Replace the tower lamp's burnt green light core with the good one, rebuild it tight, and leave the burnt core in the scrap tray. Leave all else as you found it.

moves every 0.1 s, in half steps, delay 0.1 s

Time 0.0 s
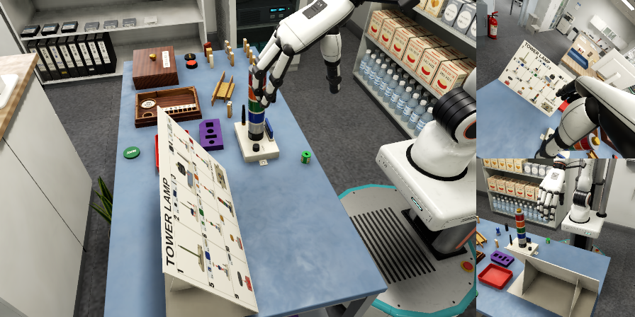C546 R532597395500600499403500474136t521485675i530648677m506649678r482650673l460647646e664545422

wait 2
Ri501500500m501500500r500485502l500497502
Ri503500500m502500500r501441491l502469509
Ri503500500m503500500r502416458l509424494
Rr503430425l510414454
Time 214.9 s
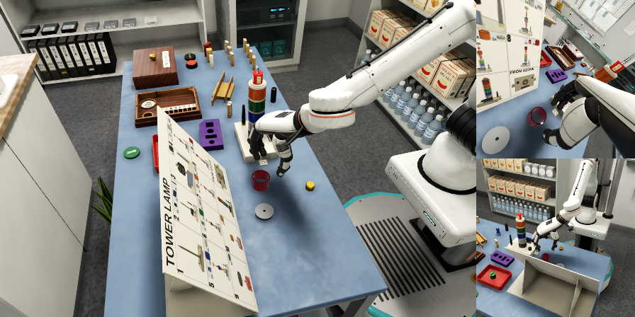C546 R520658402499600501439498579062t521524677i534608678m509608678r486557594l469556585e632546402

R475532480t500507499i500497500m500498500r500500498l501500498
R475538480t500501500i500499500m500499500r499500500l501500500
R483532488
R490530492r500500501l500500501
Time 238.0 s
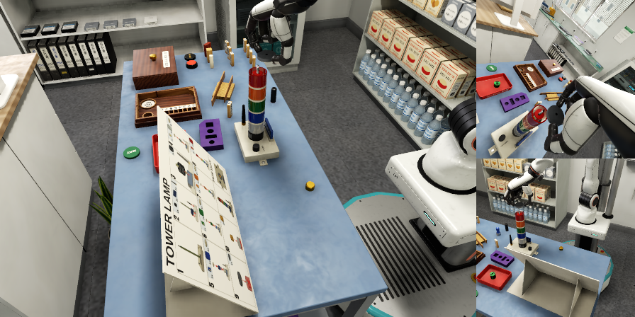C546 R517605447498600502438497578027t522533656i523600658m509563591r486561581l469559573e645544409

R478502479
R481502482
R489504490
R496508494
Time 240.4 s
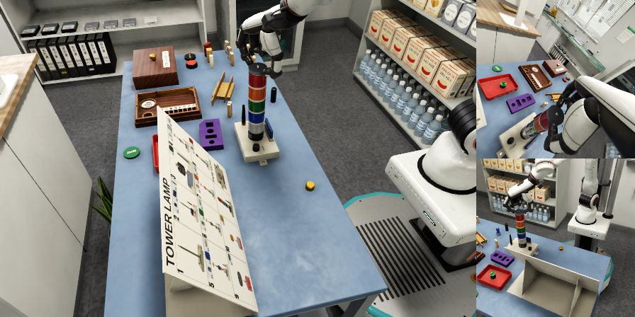C546 R512612442498600502437497578027t523533656i523600658m509563591r486561581l469559573e640545409

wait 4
R502502501
hold
hold
Ri500498499
hold
hold
Rt500501500i500499500
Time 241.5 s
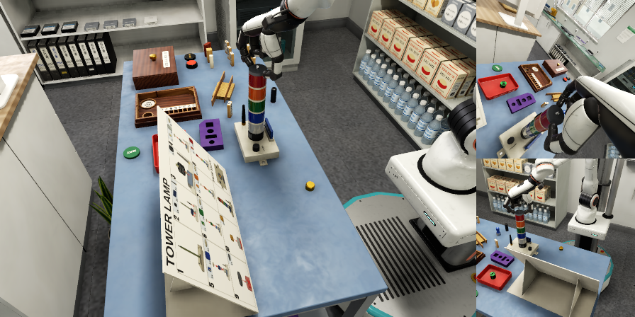C546 R512613442498600502437497578027t523533656i523600657m509563591r486561581l469559573e640545409

R501498498t500499501i500500501
Rt498499501i499501503
Rt499498504i499502505
R502498501t498498505i499502506
Rt497495510i499505510m500499502r500499502l500499502
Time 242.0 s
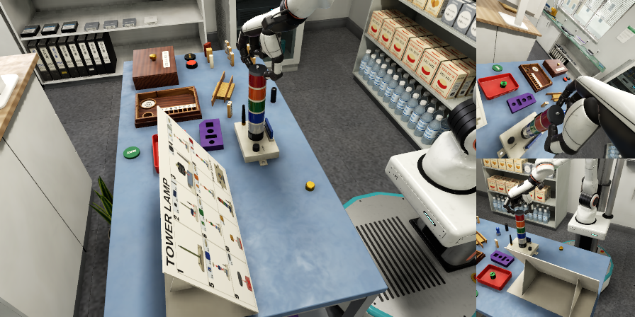C546 R512613442498600502437497578030t521531659i522602662m509563591r486561581l469559573e640545409

Rt500492514i500506514m500499507r500497504l500498505
R502494501t502493513m500500509r500499504
R502474501t504496508i500505507m500500509r500496505l502497505
R502452501m500500507r500497505l502498504
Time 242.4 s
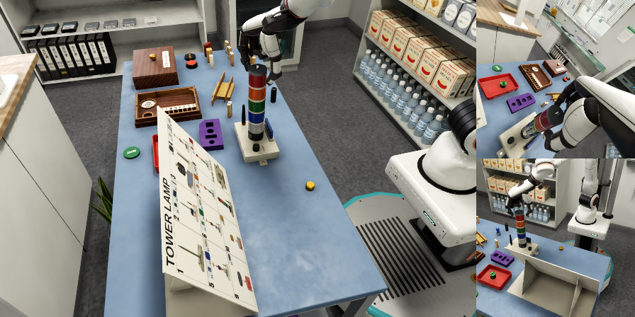C546 R512612442498600502437497578042t521522675i522609676m509562599r486559585l469557578e640545409

R503440503500498500500t502498501r500497505l501498504
R507442509500494500500i500501500r500500503
R514452520499484497500t499498500m500500501r500501502l500500502
R521464531497474497500t498499500r500501502
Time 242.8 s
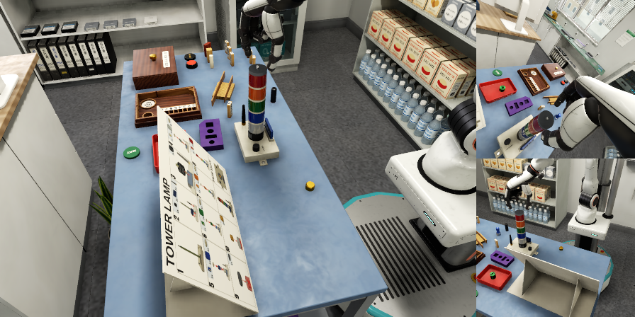C546 R514599444498600502433498574046t524520677i521613678m509562605r486556591l470554583e642544409

R524470534497472497500t498500500r500501502l500501501
R523474532498474499500r500501502l500501501
R515484518500484500500t499500500l500501501
hold
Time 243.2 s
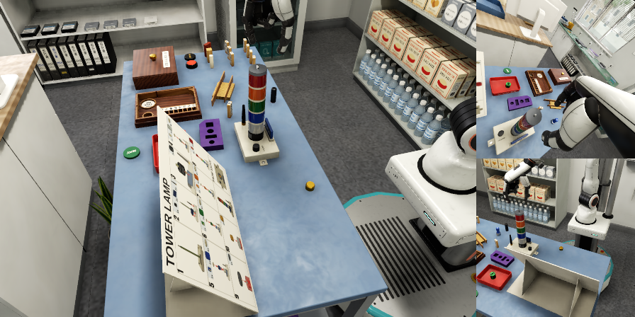C546 R517594450500600500421500561046t522520677i521613678m509562605r486557593l470555584e645544409

hold
hold
Rt500499500i500502500m500500501
Rt500491501i502511501m499501516
Rt500479502i506518502m498518548
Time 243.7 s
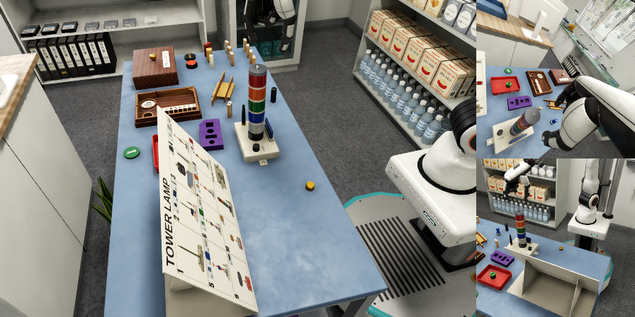C546 R518594450500600500420499560047t521519677i522614678m509562606r486557593l470555584e646544409

Rt500471499i508528499m499561566
Rt500474497i509524497m501580552
Rt500485497i507515497m502559521
Rm502532503
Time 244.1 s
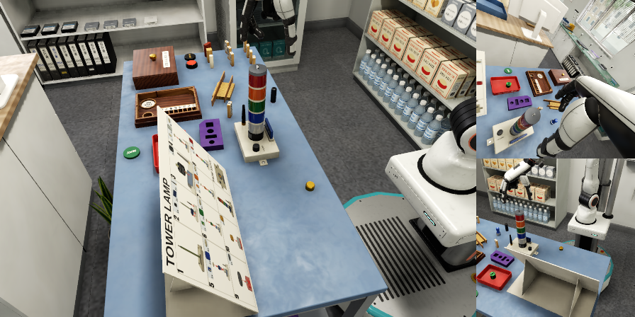C546 R518594450500600500420499560129t521487676i531646678m508630678r486557593l470555584e646544409

hold
Rm500507500
hold
hold
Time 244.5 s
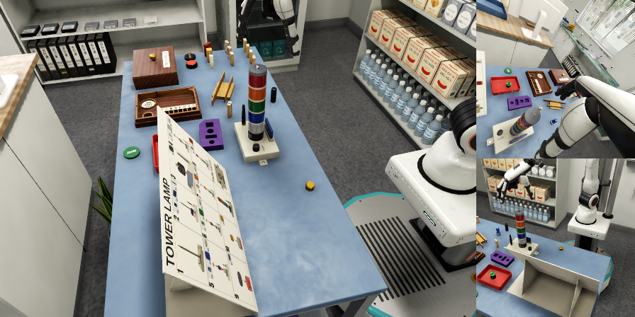C546 R518594450500600500420499561136t521484675i534649677m509649678r486557593l470555584e646544409

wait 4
R509480499498490499500t500508501i500492501m500496500
R520466497498478499500t500514501i500487501m500491500
R537482497500470500500t500515501i500486501m500488500
R550514497500464500500t500512500i500488500m500488500
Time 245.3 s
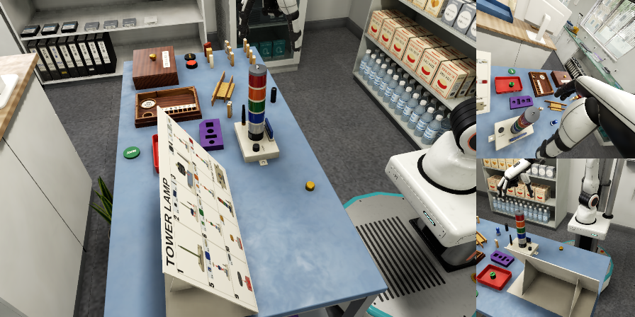C546 R520590450500600500414500551123t521495677i534638678m509643678r486557593l470555584e650544408

R557532495498464499500t500513500i500488500m500488500
R558538493498464499500t500513500i500489500m500488500
R558540493498464499500t500514500i500488500m500488500
R560540494498464499500t500511500i500488500m500488500
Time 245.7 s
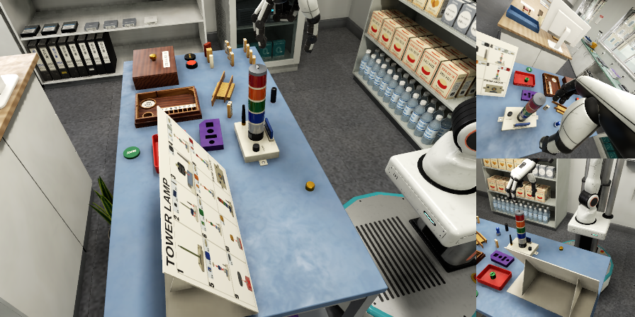C546 R531596449500600500404500529095t521509677i534624678m509629678r486557593l470555584e658544405

R560540494498464499500t500510500i500488500m500488500
R558540493498464499500t500509500i500488500m500488500
R558542491499464497500t500509500i500488500m500488500
R557542491499464497500t500509500i500495500m500488500
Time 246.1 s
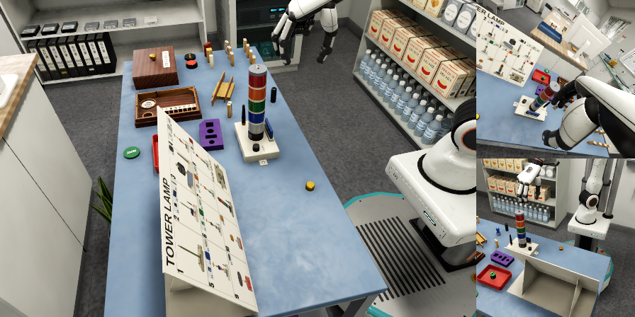C546 R545606447499600500400499497063t521524677i534607678m509611678r486557593l470555584e667545398

R553544489497464497500t500507500i500495500m500495500
R550546486497464497500t500502500m500495500
R544550480499464496500t500498500i500499500m500499500
R537552473499464496500t500503499i500498499m500496499r500500499l501500499
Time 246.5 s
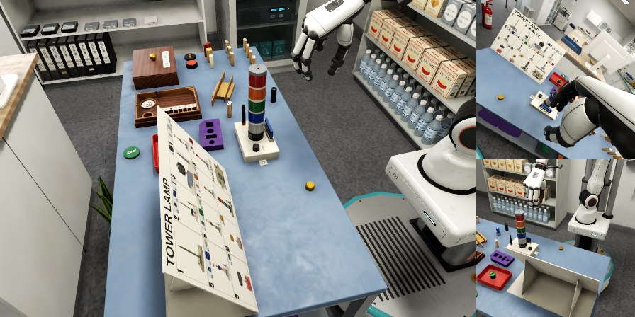C546 R556616444498600500405499470048t521531677i534600678m509602678r486557593l470555584e668546395

R529558466497462497500t500502500i499500500m500499500r500500501l501500500
R519562458497462497500i500498500m500499500r499500500
R505570446499464496500t500504500i500497500m500498500r499501497l500501497
R490574435499466497500t499500500i500501500m501500500r499500500l500500501
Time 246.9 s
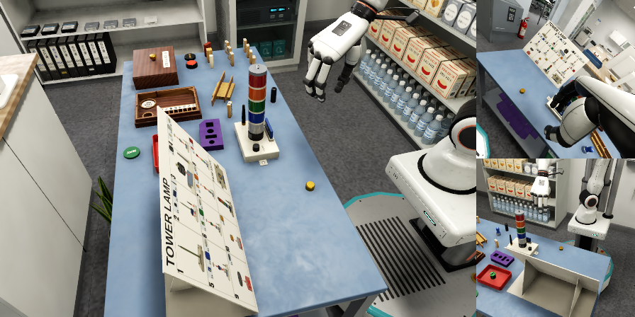C546 R561627437499600500415499447046t521533676i533600678m509600678r486557594l470555584e667546396

R473570428499472497500t500499500i500502500r500500501l500500501
R462568424498476499500t500498500m500501500
R455564424497480501500
R453562425497482501500
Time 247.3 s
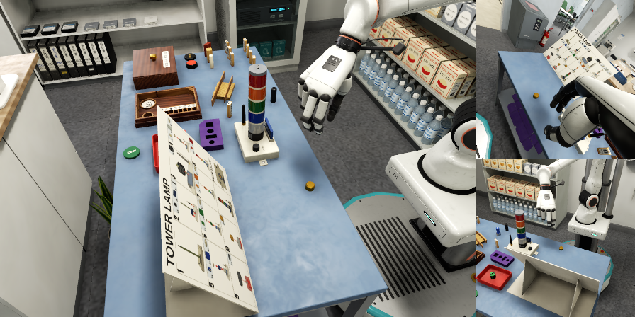C546 R556642422501600501429502430046t521533676i534600678m509600678r486557594l470556585e661544403

R451564423497482501500
R455560426497484503500
R461552437499486504500
R470538455499490504500
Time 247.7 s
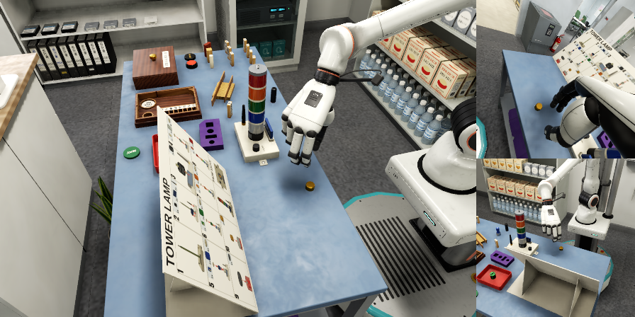C546 R545656405502600501439502420046t521533676i534600678m509600678r486557594l470556585e647544409

R484518475
hold
hold
hold
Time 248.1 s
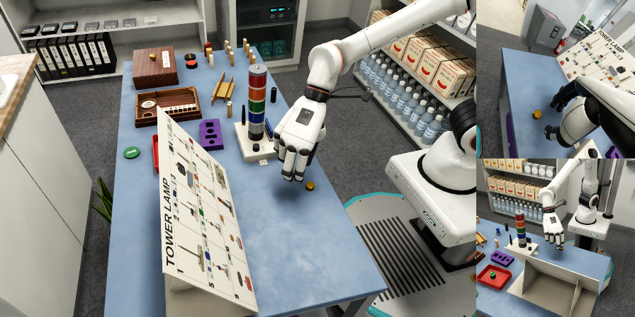C546 R541662399502600501443502418046t521533676i534600678m509600678r486557594l470556585e641544410

R500500500
hold
R508508496500498500500t500501500
R519522488t500505500i500498500m500498500r500500498l501500498
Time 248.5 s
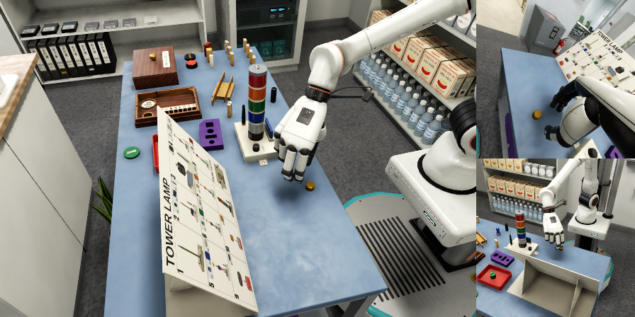C546 R541662399501600500443501418046t521533676i534600678m509600678r486557594l470556585e641544410

R528534481499500502500t500501500i500499500m500499500r500500501l501500500
R528534482499500502500t500504500i500498500m500498500r500500499l500500499
R522530487t500499500r500500501l500500501
R517526489
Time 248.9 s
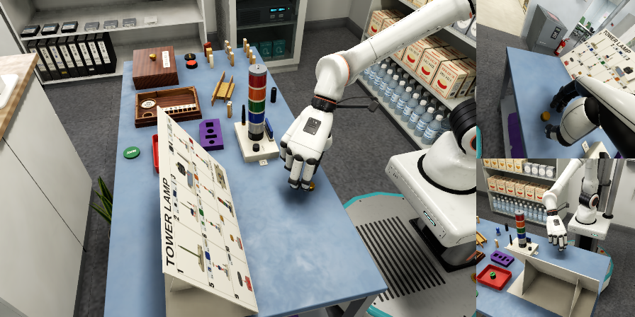C546 R547669396500600500444500417041t521536676i534599678m509598678r486557593l470556584e642544410

R511520493
hold
hold
Rt500502500i500498500m500498500
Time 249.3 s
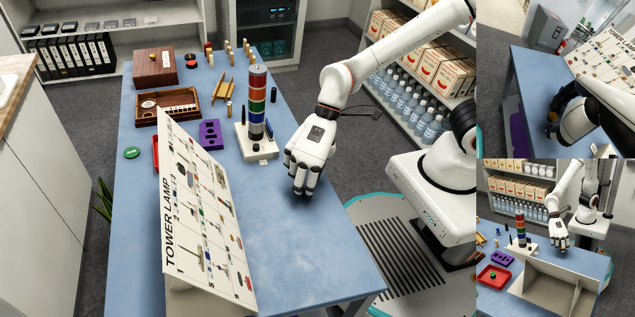C546 R548672394500600500444500417041t521535676i534598678m509598678r486557594l470556585e641544410

Rt500504500i500496500m500496500
Rm500496500
Rt500504500i500496500m500496500
Rt500504500i500496500m500496500
Ri500496500m500496500
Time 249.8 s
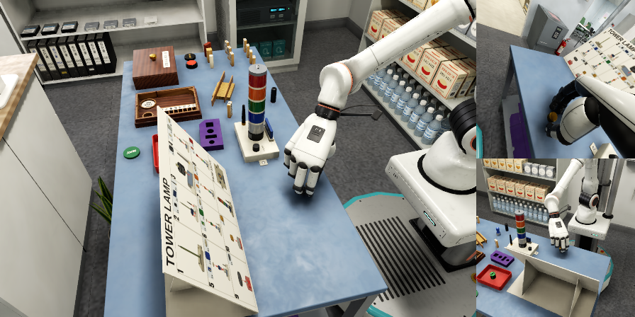C546 R548672394500600500444500417033t521539676i534594678m509593678r486557594l470556585e641544410

Rt500504500i500495500m500496500
Rt500504500i500495500m500496500
Ri500495500m500496500
R502502501t500504500i500495500m500496500
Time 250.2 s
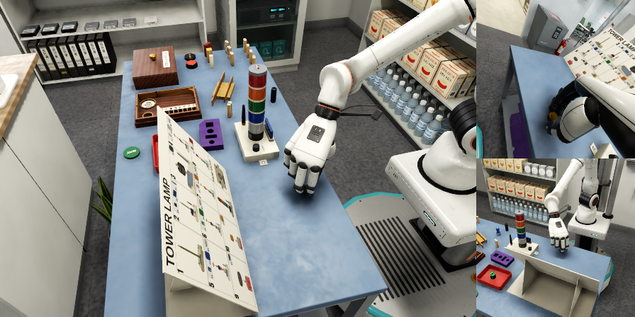C546 R548672394500600500444500417024t522544676i534589678m509588678r486557594l470556585e641544410

Rt500504500i500495500m500495500
Rt500499500i500495500m500501500
Rt500502499i500499499m500499499
Rt500506499i499498499m500498499r500500498l501500498
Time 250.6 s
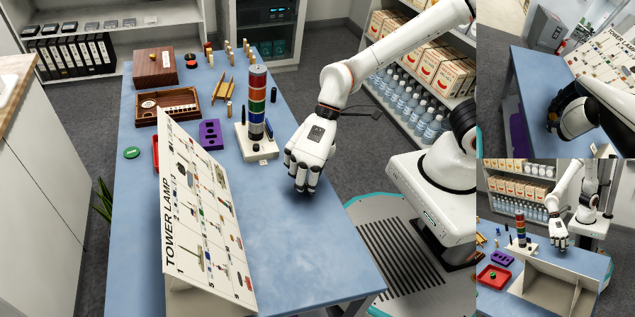C546 R548672394500600500444500417019t522544677i534584679m509586678r486557594l470556585e642544410

R502502501t501511497i499497498m500495498r500500496l501500496
Rt501511497i499496498r500500496
R500496500i499495498m500495498r500500496l501501496
R500470500i499495499r500500496l501501496
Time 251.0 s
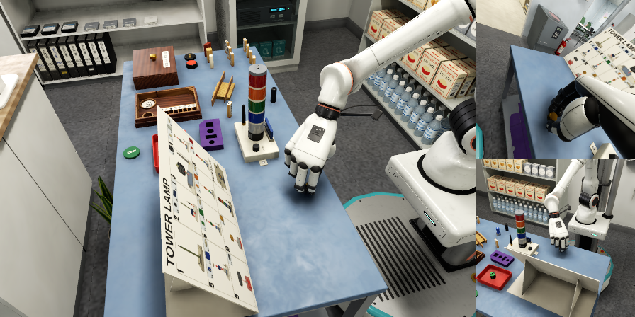C546 R548672394500600500444500417017t522547676i534585677m509585678r486557590l470556581e642544410

R500440500500498500500r500501496
R499414502r500501496l500501497
R497402503500498500500r500501496l500501497
R491398512500496500500
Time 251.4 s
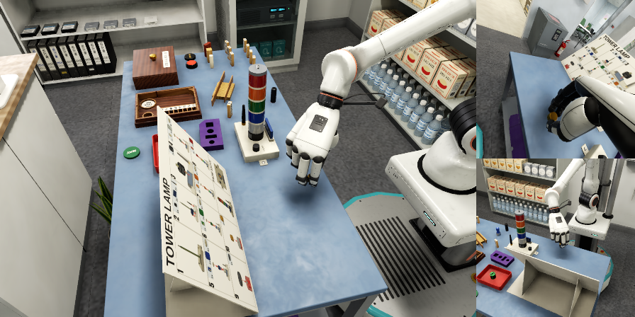C546 R548661394500600500444500417016t522547676i534585678m509585678r486557585l470557577e649544408

R484400520499494497500r500501497l500501497
R476408532499494497500
R467412543501494498500r499502498l500501498
R460420551501492498500
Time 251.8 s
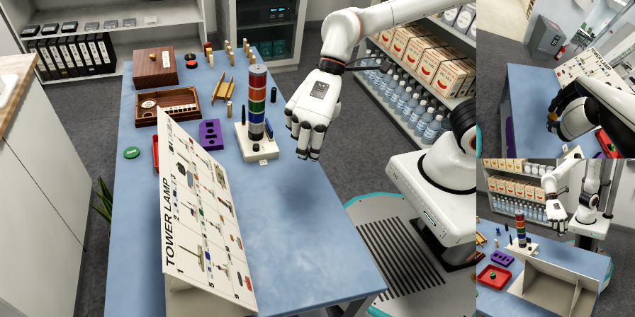C546 R544637399499600500448499414016t522547676i534585678m509585678r486558581l469559573e652544408

R455428558499492497500
R452432561499492497500r500502498
R452434561501490498500
R454434562503490499500
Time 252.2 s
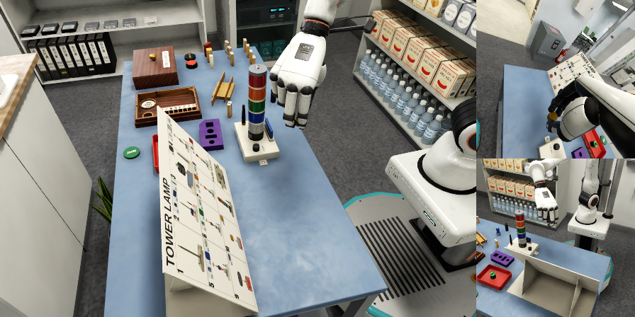C546 R536623410499600499453499412016t522547676i534585678m509585678r486560580l469559573e643544411

R454434562501492498500
R452432561501492498500
R452434561501492498500
R454434562500492500500
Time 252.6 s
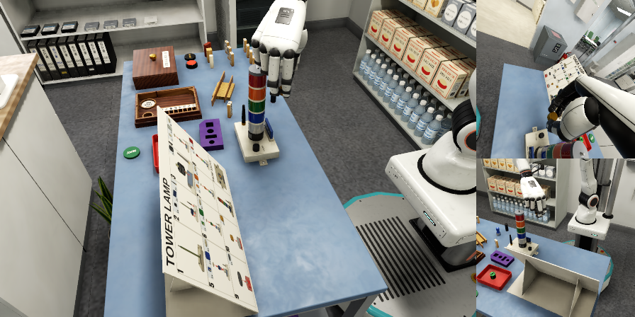C546 R526608424500600499460499408016t522547676i534585678m509585678r486561579l469559572e629547417

R455438560502492501500
R455452558503492499500
R456472556501492498500
R468506542500494500500
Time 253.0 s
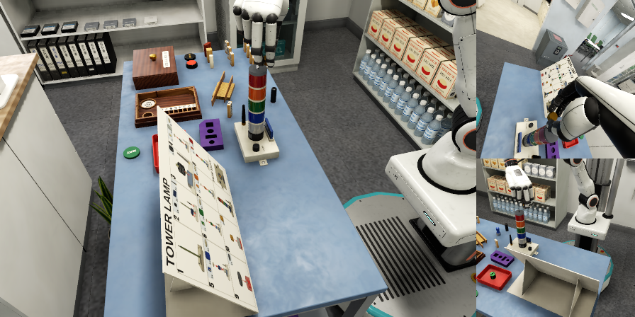C546 R515594438500600500467500406016t522547676i534585678m509585678r486561579l469559572e607559430

R489536519500496500500
R501534504
hold
R503498499
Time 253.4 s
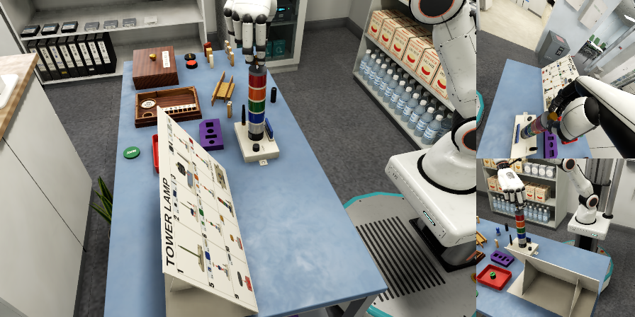C546 R511600442501600499469499405016t522547676i534585678m509585678r486561579l469559572e606561431

R503498499
hold
R501502498
R499508497
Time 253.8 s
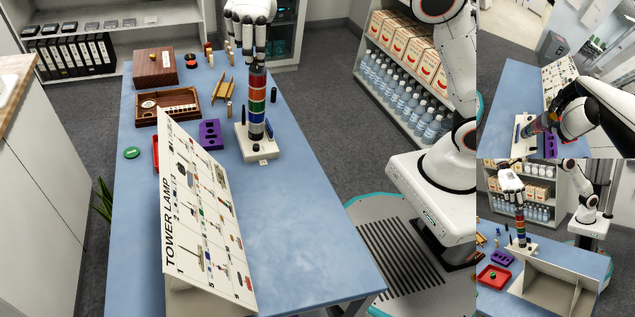C546 R511600442500600500469500405016t522547676i534585678m509585678r486561579l469559572e606561431

R499510497
R501510498
R503506499
hold
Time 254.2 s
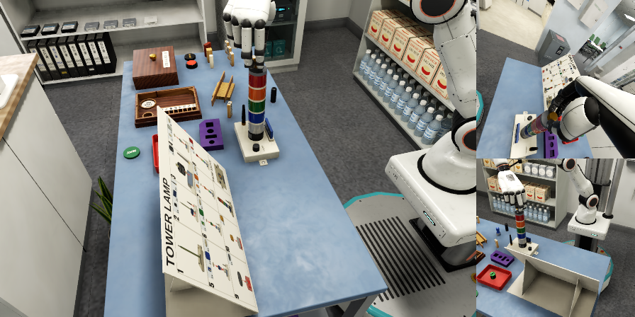C546 R511603442500600500469500405016t522547676i534584678m509584677r486561579l469559572e606560431

hold
R501500498
R501502498
R501502498502510501500
R500502500502524501500
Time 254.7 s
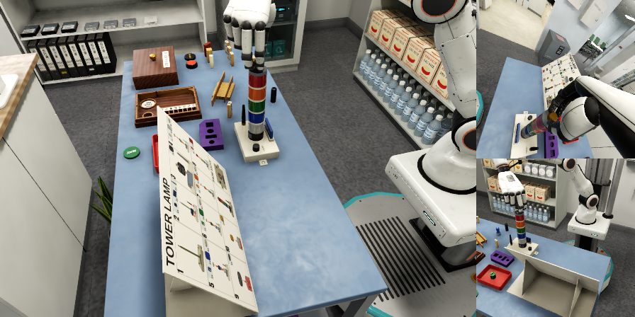C546 R511603442500600500468500405016t522546676i534584678m509583677r486561579l469559572e607560430

R500500500502538501500
R503500499501548503500
R503500499501554503500
R503500499501556503500
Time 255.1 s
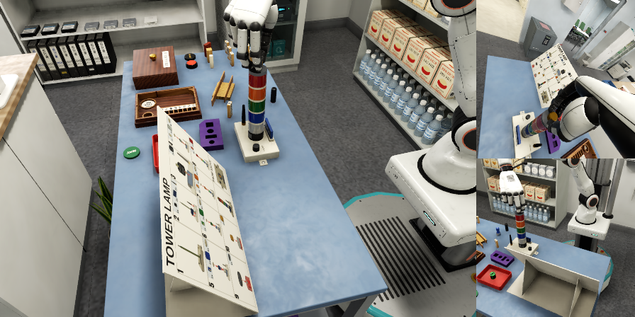C546 R511603442501600500441500420016t522546676i534584678m509583677r486561579l469559572e618553425

R501500498503556503500
R501498498503556503500
R501498498503552503500
R501498498503550503500
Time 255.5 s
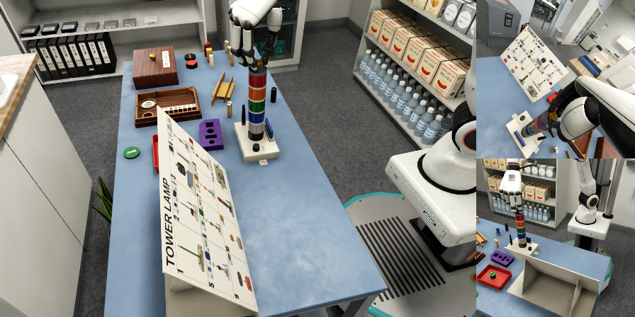C546 R511603442501600499413501451016t522546676i534583678m509583677r486561579l469559572e630547418

R501498496503548503500
R501498498503542503500
R501498498501526503500
hold
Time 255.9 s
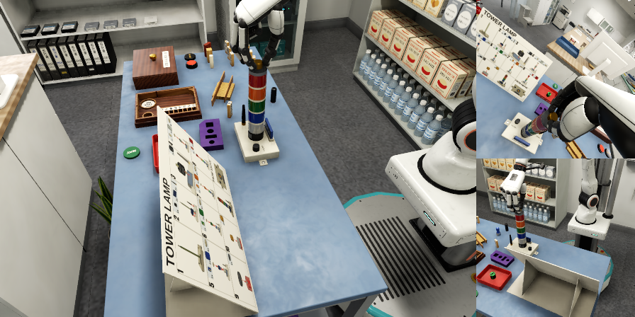C546 R511603442500600500401500483016t521546676i534583678m509583677r486561579l469559572e637545414

hold
Rt501508498i500498499m500498499
Rt500503500i500499500m500499500
Rt500499500i500501500m500501500
Rt500499500i500502500
Rt500498500i500502500m500502500
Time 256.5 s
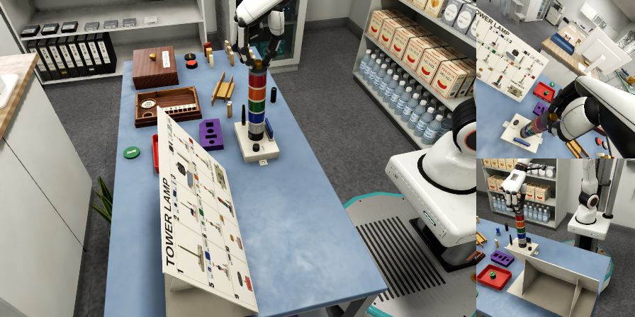C546 R511603442500600500401500484017t521545677i534584678m509584677r486561579l469559572e638545414

Rt500498500i500503500m500503500
Rt500497500i500504500m500504500
Ri500503500
Rt501500499i500504500m500504500r500498505l501498504
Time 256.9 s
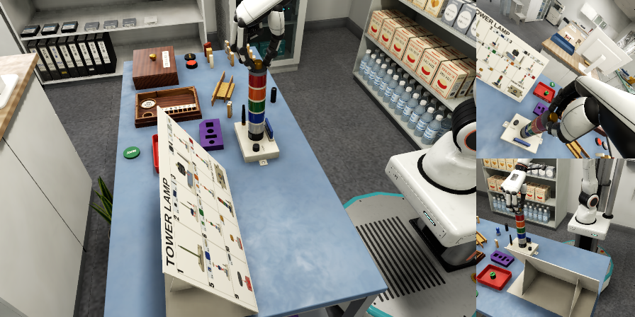C546 R511603442500600500401500484024t520542677i534587677m509587677r486561579l469559572e638545414

Rt501501500l500498505
R500498500r500497510l501497505
R490498498501500504500m500501501l501499506
R479496492498500510500r500500505l500500505
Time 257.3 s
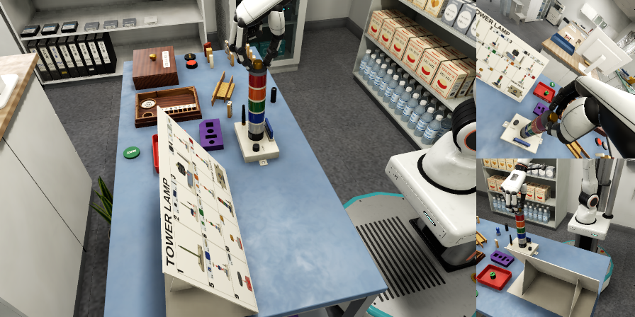C546 R510603442500600500401500484028t521541677i534591678m509591677r486558587l469556578e637545414

R479496471t500501500r500500503l500500504
R491498454t501507499r500500503
R539500463t502512498l501500502
R580498491t501511498l501500502
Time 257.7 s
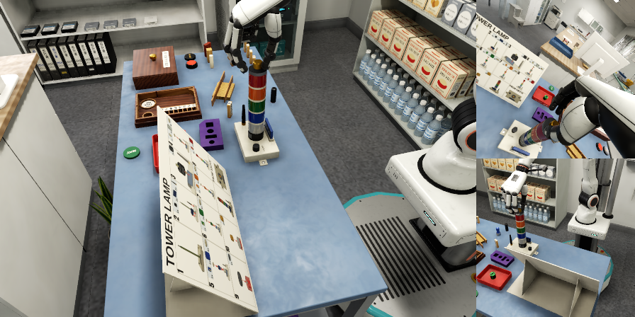C546 R508603436496600499401496484031t521539677i534591678m509592678r486558592l469556583e642544411

R554496528t500502500
R502498558t500498500
R489500583m499494497
R495500585m498488496
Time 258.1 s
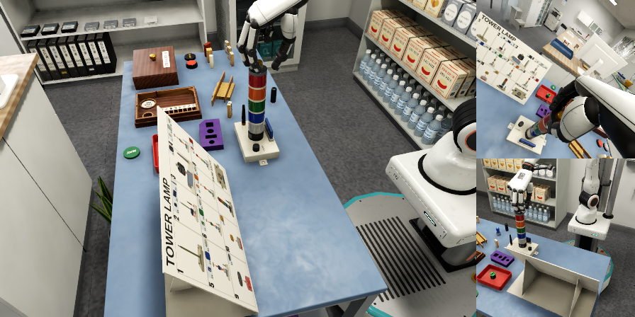C546 R516603439495600499402495483032t522543676i534591678m511602681r486558593l470556584e645544411

R463498542m499490496
R433498492i497486498m499498500
R454500458i499496500m500502501
R500500449i500500501r500499501
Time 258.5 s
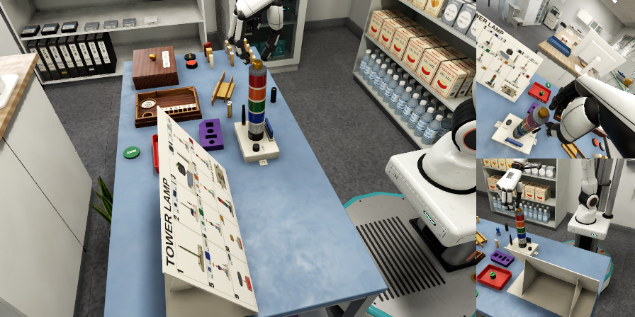C546 R507603448496600499401496484027t521541676i534591678m509589677r486558593l470556584e635546416

R513494441i500501500
R509496435t508503501i500501500
R542496454t512511500
R577496488t507513499
